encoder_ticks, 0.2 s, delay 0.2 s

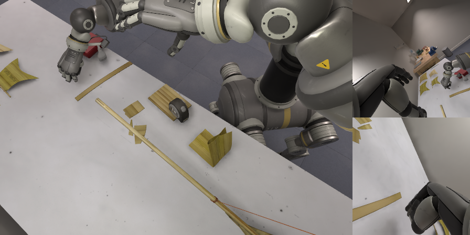R joints 90 10 -46 60 54 -60 -41, 843 1 802, 27 -8 -96, 39 92 4, 0, tips 18 37 67, 14 41 105, 5 37 63, -8 34 56, -19 33 51. L joints 53 102 16 120 118 -51 3, 571 273 1207, 37 -26 -89, -74 50 -45, 66, tips 12 0 104, 18 -79 105, 4 -78 106, -11 -79 102, -23 -80 90. Torso joints 126. Camera 578 566 1466, -8 -48 -87, -99 14 1
3072,2156,1519,2725,2668,1370,1578,0,18,37,67,14,41,105,5,37,63,-8,34,56,-19,33,51,2651,3209,2231,3417,3390,1473,2086,66,12,0,104,18,-79,105,4,-78,106,-11,-79,102,-23,-80,90,126

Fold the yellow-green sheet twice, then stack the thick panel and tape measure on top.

3005,2268,1507,3056,2621,1259,1771,0,18,37,68,14,41,105,5,36,63,-8,34,55,-19,33,51,2649,3209,2230,3417,3389,1474,2085,66,12,0,104,18,-79,105,4,-78,106,-11,-79,102,-23,-80,90,127
